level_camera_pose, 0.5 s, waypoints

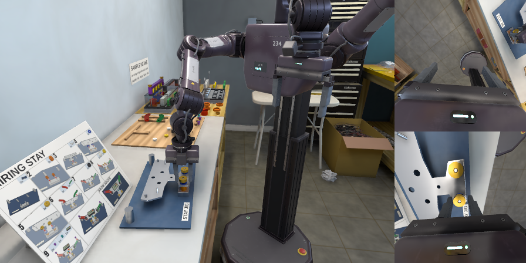R -57 504 780, 0 100 1, 100 0 -5, 37. L 247 194 614, 0 100 0, -67 0 74, 110. Base. Camera 1441, -1 39 92, 100 2 0
R486626445500600501600500495037 L562548404500600500433500574110 B500500500

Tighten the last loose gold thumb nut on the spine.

R486626445500600500551500586000
